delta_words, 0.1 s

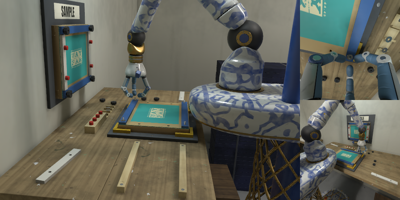R -55 324 1217, -1 100 0, -93 -1 36, 24, tips 0 -20 132, 17 10 133, -17 10 133. Base. Camera 384, 1 27 96, 100 -3 0

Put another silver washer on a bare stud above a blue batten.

R right 1 up 23 tipaway 0 open 1t500500500i500500500m500500500
